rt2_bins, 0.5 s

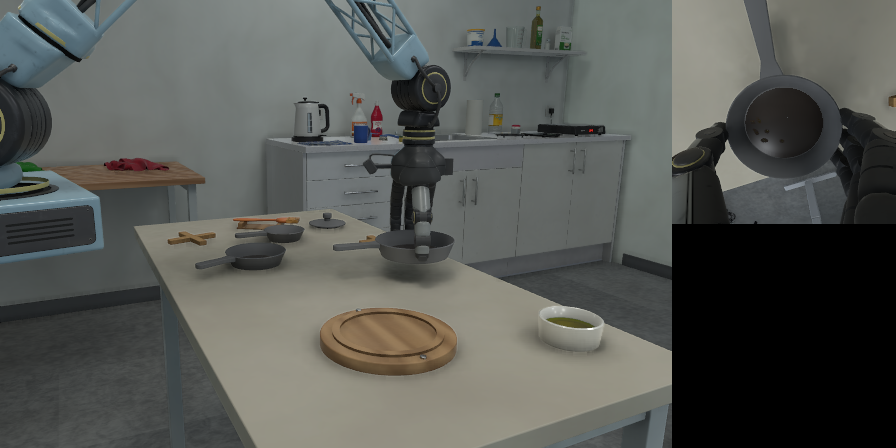R 718 -211 75, 0 0 -100, 59 81 0, 145, tips 0 -85 176, 30 77 178, 0 84 179, -30 77 178. Camera -24 -959 336, 58 78 -22, 81 -59 1

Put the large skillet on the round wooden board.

0 81 89 129 129 130 138 36 128 128 128 128 128 128 128 128 128 128 128 128
